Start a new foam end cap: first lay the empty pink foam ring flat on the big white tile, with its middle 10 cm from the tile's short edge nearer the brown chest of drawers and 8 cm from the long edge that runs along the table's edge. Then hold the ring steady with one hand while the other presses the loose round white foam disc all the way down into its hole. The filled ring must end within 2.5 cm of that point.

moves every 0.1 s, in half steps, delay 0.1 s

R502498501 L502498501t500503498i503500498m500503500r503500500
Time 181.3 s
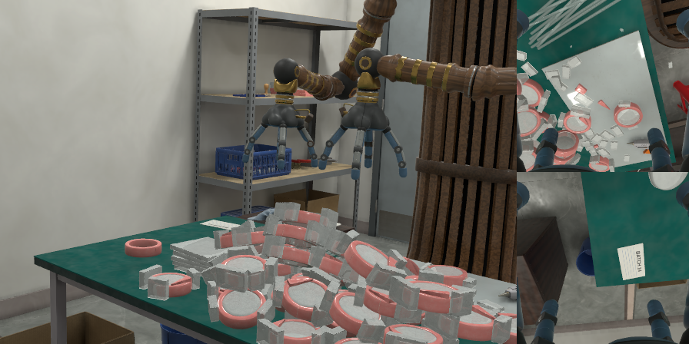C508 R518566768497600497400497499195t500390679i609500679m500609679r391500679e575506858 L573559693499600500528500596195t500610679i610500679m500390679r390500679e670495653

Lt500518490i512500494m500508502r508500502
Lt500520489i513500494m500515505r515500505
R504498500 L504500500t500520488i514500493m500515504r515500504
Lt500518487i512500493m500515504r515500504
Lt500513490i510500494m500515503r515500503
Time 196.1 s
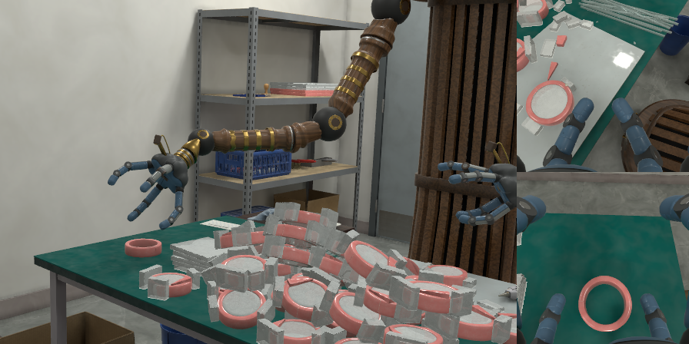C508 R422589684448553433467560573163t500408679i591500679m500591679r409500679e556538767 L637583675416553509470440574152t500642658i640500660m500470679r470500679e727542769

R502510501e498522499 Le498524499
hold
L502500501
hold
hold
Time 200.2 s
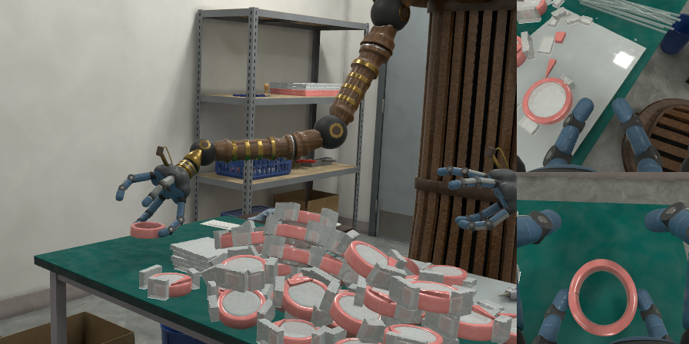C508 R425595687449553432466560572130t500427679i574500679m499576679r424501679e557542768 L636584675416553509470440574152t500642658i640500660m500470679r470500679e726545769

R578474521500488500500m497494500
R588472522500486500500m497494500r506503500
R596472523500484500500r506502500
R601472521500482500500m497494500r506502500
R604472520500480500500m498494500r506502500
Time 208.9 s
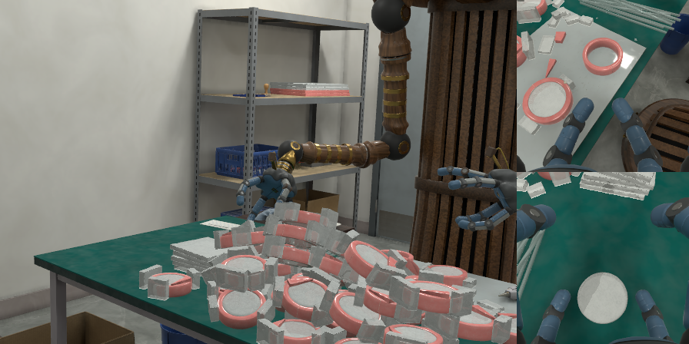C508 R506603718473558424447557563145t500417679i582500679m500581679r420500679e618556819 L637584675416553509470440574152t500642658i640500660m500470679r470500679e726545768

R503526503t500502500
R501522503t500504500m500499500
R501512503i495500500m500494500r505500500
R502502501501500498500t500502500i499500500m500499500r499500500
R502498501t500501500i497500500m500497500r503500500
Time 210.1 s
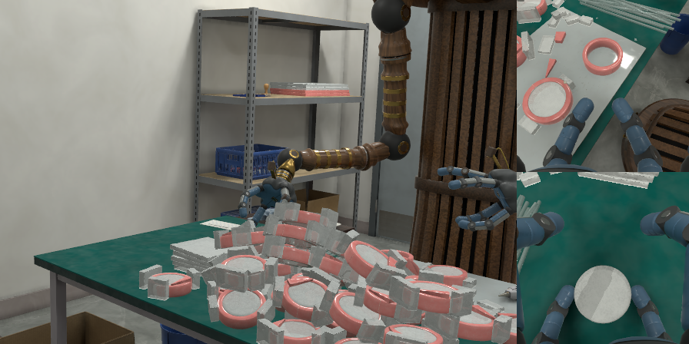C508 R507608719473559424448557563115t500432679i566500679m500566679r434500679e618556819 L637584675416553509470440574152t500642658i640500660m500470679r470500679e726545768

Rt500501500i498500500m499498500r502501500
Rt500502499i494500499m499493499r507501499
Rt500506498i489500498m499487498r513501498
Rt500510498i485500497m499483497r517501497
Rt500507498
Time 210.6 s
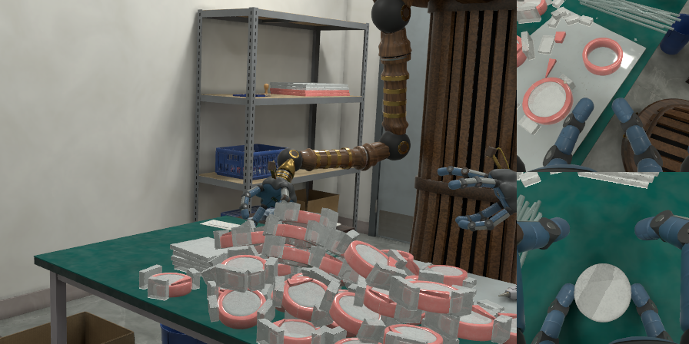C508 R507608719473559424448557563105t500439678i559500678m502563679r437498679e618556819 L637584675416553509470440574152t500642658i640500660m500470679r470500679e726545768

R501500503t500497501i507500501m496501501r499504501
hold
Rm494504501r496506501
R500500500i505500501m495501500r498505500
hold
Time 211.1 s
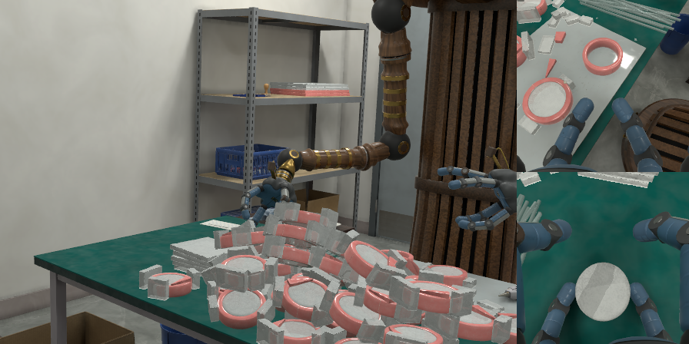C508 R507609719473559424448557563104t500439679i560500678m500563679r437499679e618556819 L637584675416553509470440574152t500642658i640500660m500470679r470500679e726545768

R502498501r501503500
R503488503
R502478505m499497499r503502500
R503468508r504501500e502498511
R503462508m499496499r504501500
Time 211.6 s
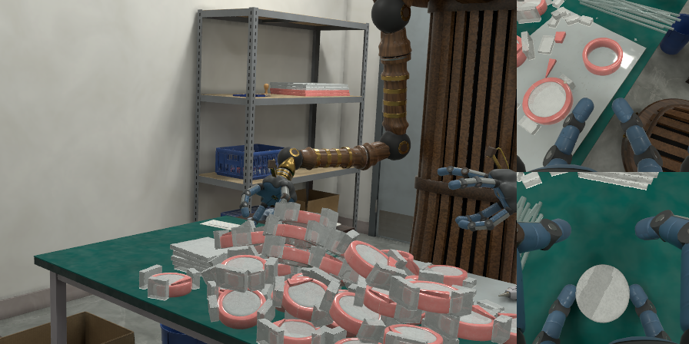C508 R507607719473559424448557563105t500439679i561500679m499564679r436501679e618556819 L637584675416553509470440574152t500642658i640500660m500470679r470500679e726545768

R504462506m499497500r505501500
R502468505m499496500
R501480503r504501499
Rm499496500r504501499
Rm499496500r504501499
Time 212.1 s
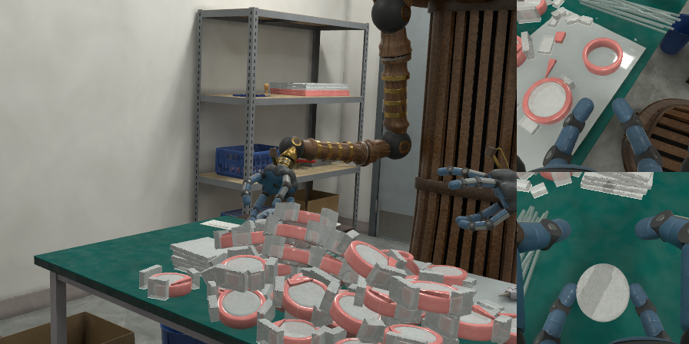C508 R507598721473559424448557563103t500439679i561500679m500562679r438501679e619555821 L637584675416553509470440574152t500642658i640500660m500470679r470500679e726545768

hold
R504496500
R520486493500492500500m499497499
R539476483500484500500r503501499
R550470474502478501500 L493504502
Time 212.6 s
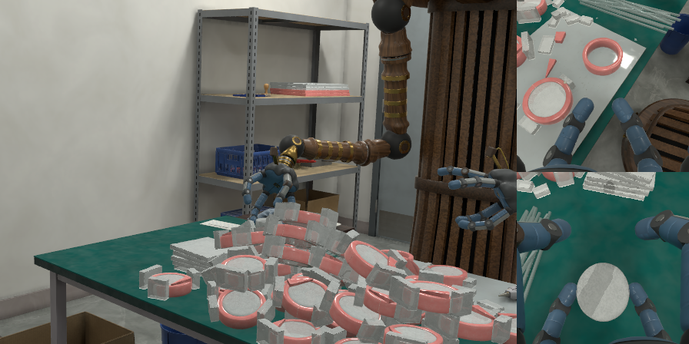C508 R510596719476559423445557561102t500439679i561500679m500561679r439500679e619555822 L637584675416553509470440574152t500642658i640500660m500470679r470500679e726545768

R559468469502474501500 L483508504499498502500
R567468465500468500500 L476512506500498504500
R571470465501464498500 L474514505500498506500
R571476465501462498500r501502500 L470516506500498506500
R569480464500462500500 L467518507500498506500
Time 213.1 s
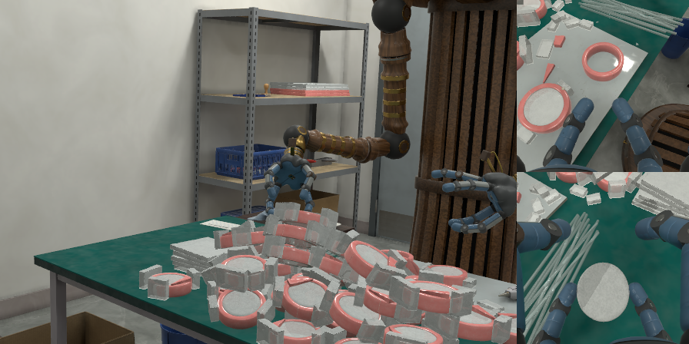C508 R526589711495560420432556547102t500439679i561500679m500560679r440500678e618556822 L632587676414551508471439574152t500642658i640500660m500470679r470500679e726545768

R567484465500460500500m498499500 L467520507502498507500
R567488465503460499500 L467520507501496509500
R567494465503462499500r501501500 L469520508499496508500
R566498467501462498500 L470522506499496508500
R565500469501462498500 L470522506501498509500
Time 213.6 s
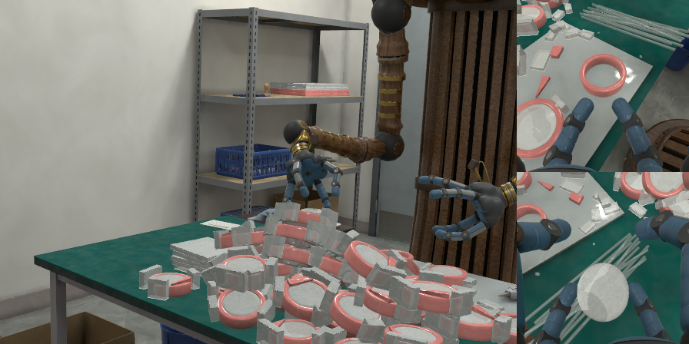C508 R545586702523561424419555521102t500439679i561500679m500561679r439500679e612557817 L622592677411544506473437573152t500642658i640500660m500470679r470500679e724546768

R565504469502462501500m499499500 L472522506501498509500
R566506467502462501500r501501500 L474522507500496506500
R568508468503462499500 L477522504500496506500
R570510469502462501500 L479522505500498506500
R567512470502464501500m499500500r500501500 L482522502500498504500
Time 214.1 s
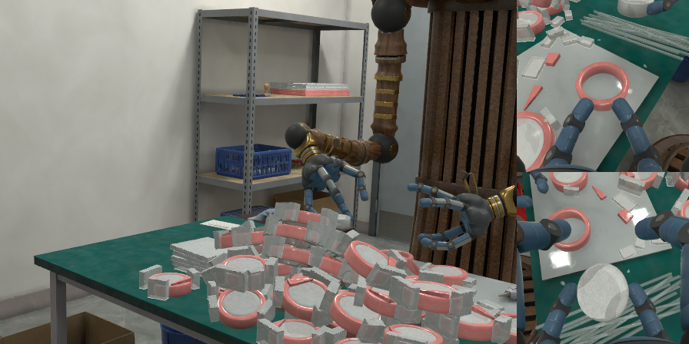C508 R564587693548562438417556492102t500439679i561500679m500561679r439500679e605558808 L614598679407538504476434572152t500642658i640500660m500470679r470500679e721547767

R571514469502464501500 L488518504499498504500
R571516469500464500500 L490518503
R571518469500466500500 L492516503501500503500
R567518470502472501500r501500501 L495512502
R562518472502478501500
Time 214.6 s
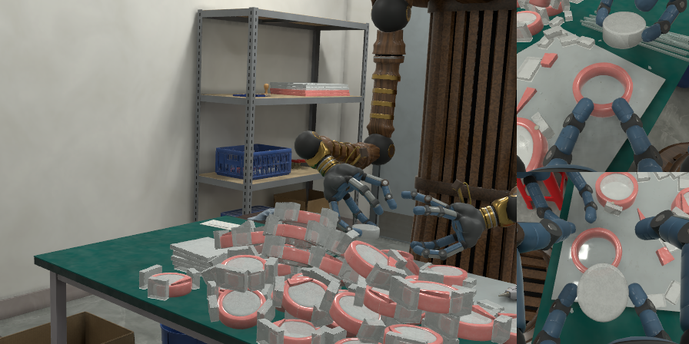C508 R584592685565563457424555465103t500439679i561500679m499561679r439500679e600558798 L610604679406534503478434572152t500642658i640500660m500470679r470500679e720548766

R558518477500484500500m500499500
R550516480r501500500
R541516483
R533512487499500502500r501500499
R522510491
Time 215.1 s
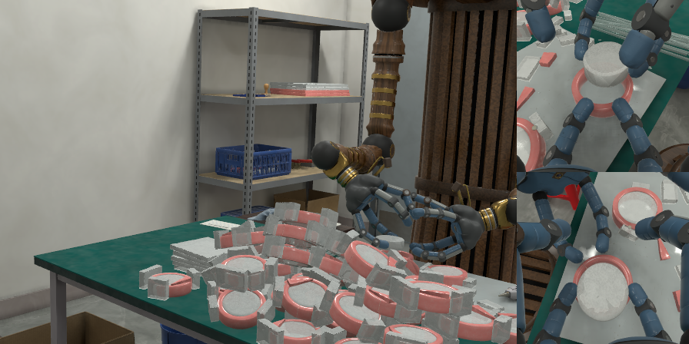C508 R599597678570563466429555456102t500439679i561500679m500561679r439500680e599558793 L610605679406534503478433571152t500642658i640500660m500470679r470500679e719548765

R512504496
R504500500
hold
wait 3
Rr500501499 L499500502
hold
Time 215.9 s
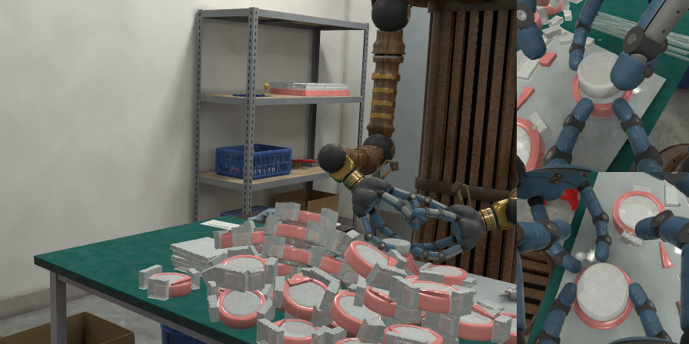C508 R602599677570563466429555456102t500439679i561500679m500561679r439500679e600558793 L610605679406534503478433571152t500642658i640500660m500470679r470500679e719548765

Rr500501500
hold
Rm501500500
hold
hold
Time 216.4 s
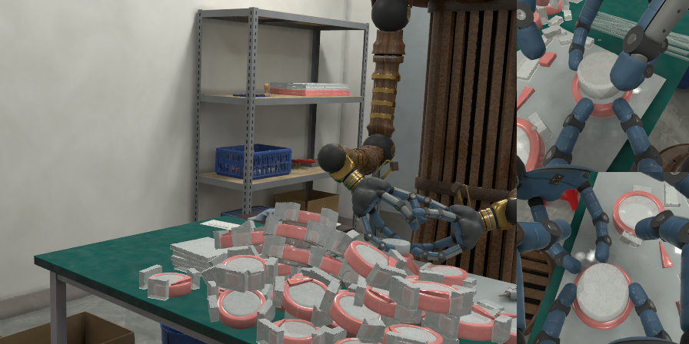C508 R602599677570563466429555456102t500439679i561500679m500561679r438500679e600558793 L609605679406534503478433571152t500642658i640500660m500470679r470500679e719548765

R499502502 L497502501
R496506500m499500500 L493506502
R496508500 L491508501
R499506502r501500500 L493508502
R501506503 L497508503
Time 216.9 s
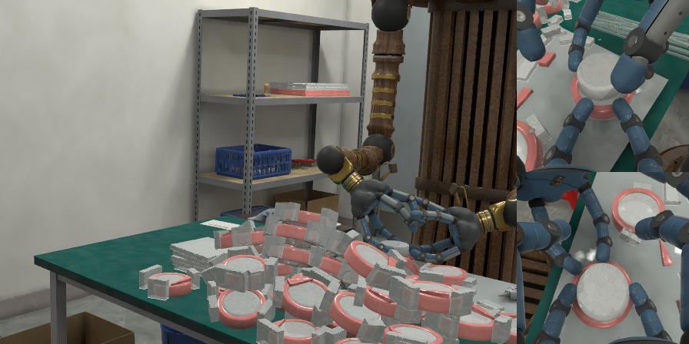C508 R601600677570563466429555456103t500439679i561500679m500561679r438500679e600558793 L608606679406534503478433571152t500642658i640500660m500470679r470500679e719549764

R501506503 L500508504
R501506503m499499500 L501506503
R501508503
R502508501r502501500 Lm497498500r498498500
R500506500
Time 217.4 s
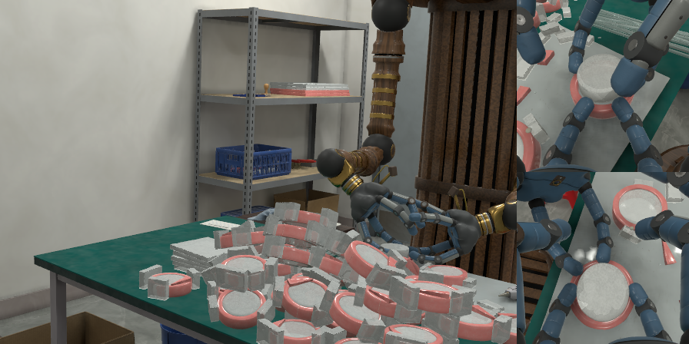C508 R601602677570563466429555456103t500439679i561500679m500561679r438500679e600558793 L608608679406534503478433571150t500642658i640500660m501471679r471501679e718549764

R499504502
R501506503m499499500
Lm499498501r498498501
hold
hold
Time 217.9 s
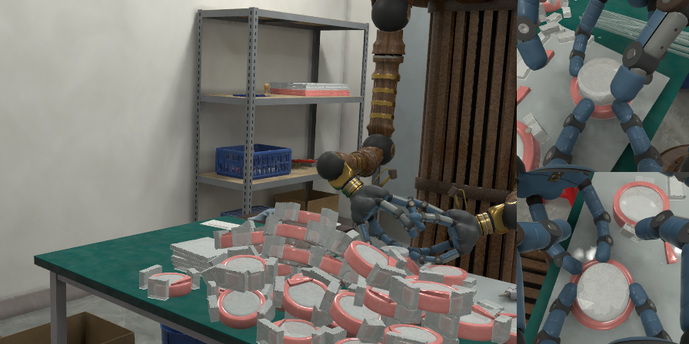C508 R601604677570563466429555456103t500439679i561500679m500562679r439500679e600558793 L608608679406534503478433571151t500642658i640500660m500470679r470500679e718549764

R502496501t500494500i506500500m499505500r495501500
R503492499t500491500i509500500m499510500r489501500
R504492500m499511500r488500500 Lm501500500r500501500
R504492500t500495500m500506500r493499500 Lr501502500
R504488501m501501500r498499500 Lm502501500
R502484501r501500500
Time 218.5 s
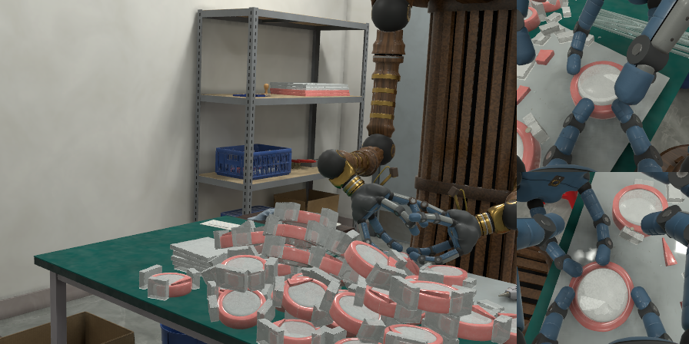C508 R602602676570563466429555456121t500431679i569500679m499571679r429500679e600558793 L608608679406534503478433571151t500642658i640500660m500470679r470500679e718549764

R501488503r501500500 Lm500501500r500499500
Lm499500500
Lm499499500r499498501
Lm499499500r498497501
Rt500503500i497500500m500497500r503500500 Lm498498501r497498501
R499500502t500508500i492500500m500492500r508500500 Lm498498501
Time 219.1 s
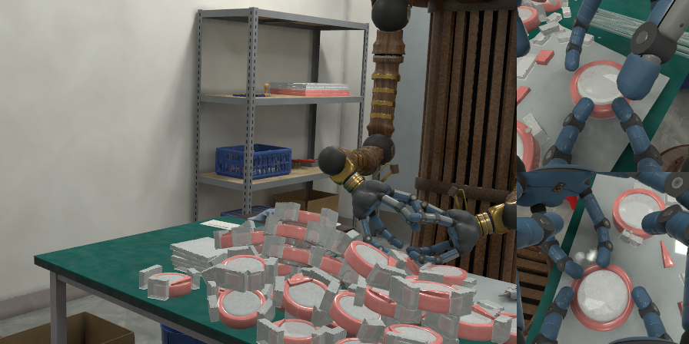C508 R602600676570563466429555456121t500430679i570500679m500570679r430500679e600558793 L608608679406534503478433571151t500642658i640500660m501471679r471500679e718549764

R499502502501500503500t500512500i488500500m500488500r512500500 Lm498497501r498498500
R499502502502500505500t500512500i488500500m500488500r512500500
R499502502502500505500t500512500i488500500m500488500r512500500
R499504504502500505500t500512500i488500500m500488500r512500500
R499504504502500505500t500512500i488500500m500487500r512500500 Lr499500501
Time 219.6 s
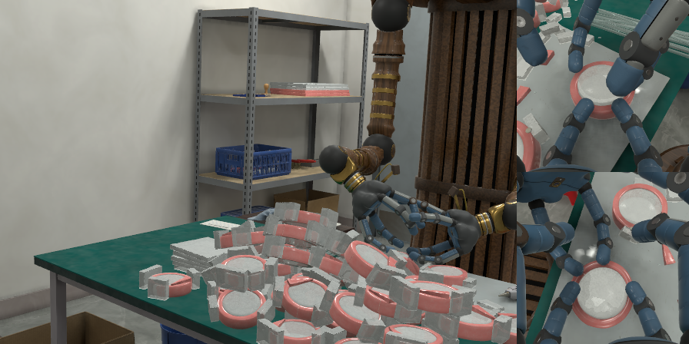C508 R601601677568566467427553457090t500446679i555500679m500556679r444500679e600558793 L608608679406534503478433571152t500642658i640500660m500470679r470499679e718549764

R499502504504500506500t500512500i488500500m500487500r512500500 Lm499499501r500500501
R499502504504500506500t500512500i487500500m500487500r512500500
R499502504502500505500t500511500i488500500m500487500r513500500
R499504504500500504500t500502500i496500499m500496499r504500499 Lm500500499r500501500
R497504501500500504500t500506498i491500497m500491497r509500497 Lr499501500
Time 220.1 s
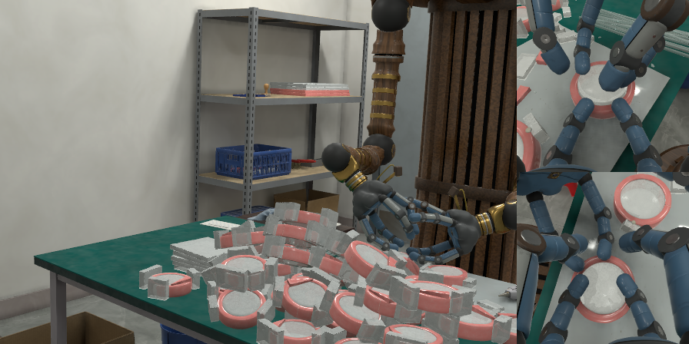C508 R601603677564570469425551458053t500464679i537500679m500537679r462500679e600558793 L608608679406534503478433571152t500642658i640500660m500470679r470500679e718549764

R499504502500500504500t500502500i497500500m500497500r503500500 Lm501500500
R499506502501500503500t500504499i494500499m500494499r506500499
R501510503t500505498i492500497m500491497r508500497 Lm500500501r500499500
R499512502t500499500i501500500m499500500r499500500 Lr499498500
R501514503t500498501m500503501r498500501 Lm498499501
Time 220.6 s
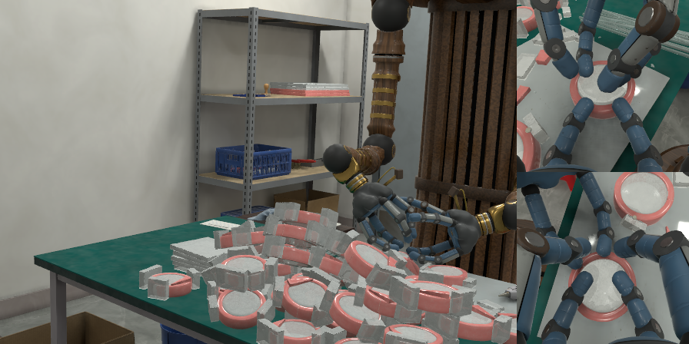C508 R600605677563572470423549459039t500469677i529500676m500528676r471500676e600558793 L608608679406534503478433571151t500642658i640500660m501471679r470501679e718549764

R501514503t500497502i505500503r496500503 Lm498499500
R501512503
R499512502
R500512500m500501501
Rm499502501r497502501
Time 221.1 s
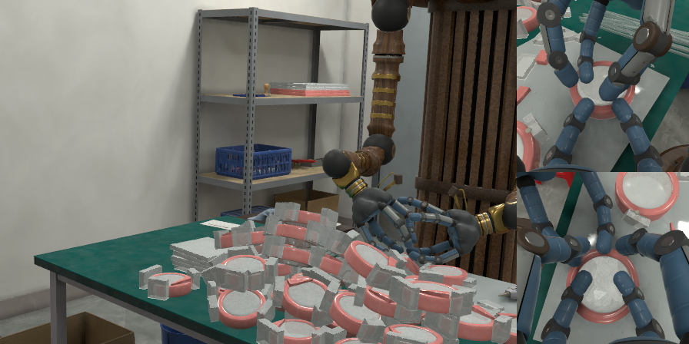C508 R600608678563572470424549458046t500466679i534500679m501531678r469498678e600558793 L608608679406534503478433571151t500642658i640500660m500471679r471500679e718549764

Rm498504502 Lr498500501
Rr496503501
R501502503m498504502r496503501
Rm498504502r495502502
Rm498505502r495502502
R501498503t500497500i503500500m498507501r493502502 L501496503m501499500r500500499
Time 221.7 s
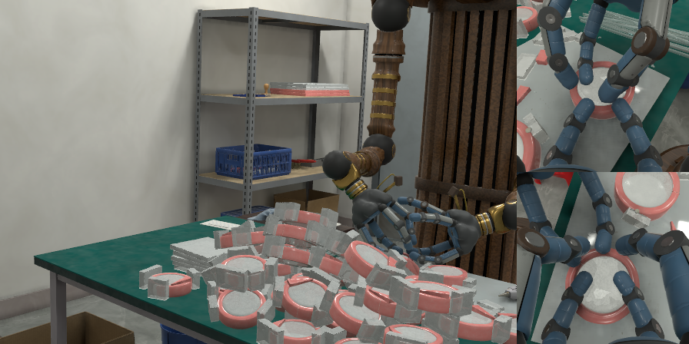C508 R600609677563572470423549459046t500466679i534500679m500532679r468500678e600558793 L608608679406534503478433571151t500642658i640500660m499471679r470500679e718549764

R501480503t500492500i508500500m499514501r486502501 L508480501
R499460504t500487500i514500500m499521500r479501500 L517460500498498499500r501500500
R486446510499504497500t500484500i517500500m500519499r481499499 L532448501500498496500e525486518
R468440518497508492500t500482500i519500500m501516499r484499499 L544444502499500491500e535484515
R450444526495510490500t500482500i519500500m501514500r486499500 L555446502499502487500e532484518
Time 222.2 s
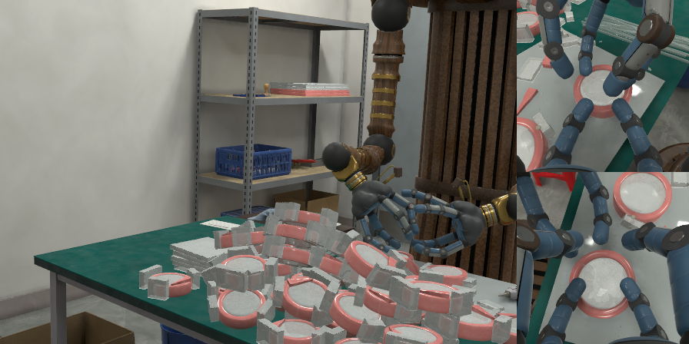C508 R598600679563571468423550460082t500451679i548500679m499553679r447501679e600558795 L613599679407537502476434571152t500642658i640500660m500470679r470500679e724546768

R437450532493514489500t500482500i519500500m501515500r485499500 L560448499499500487500e525484520
R431460536492514486500t500482500i519500500m500517500r483499500 L558456499501500487500
R433468535492514486500t500482500i519500500m500518500r482500500 L553464501500500489500
R439474532493512489500t500484500i517500500m500517500r483500500 L547470501499500491500
R444480528495510492500 L540476500500500494500
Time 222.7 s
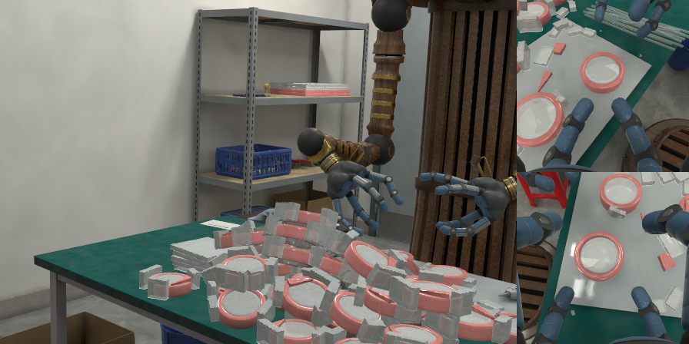C508 R582589686565563456424555466128t500426679i573500679m500573679r427500679e600558798 L627588679412547502468438572152t500642658i640500660m500470679r471500679e729542773

R453484523496508494500 L523486500
R461486519498506495500
R478492513
hold
hold
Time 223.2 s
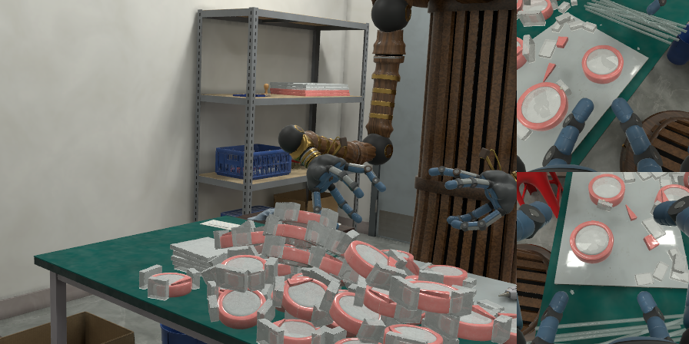C508 R571585691565557450425558469149t500416679i584500679m500584679r416500679e599558798 L632585678413550502467439572152t500642658i640500660m500470679r471500679e730541774

hold
R502498501
hold
hold
hold
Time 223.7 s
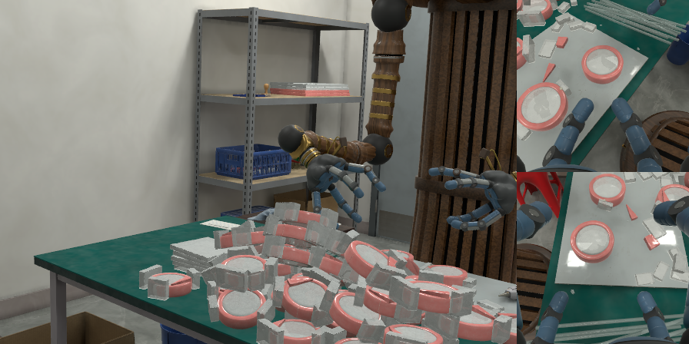C508 R571585691565557450425558469149t500416679i584500679m500584679r416500679e599558798 L632585679413550502467439572152t500642658i640500660m500470679r471500679e730541774

hold
hold
hold
hold
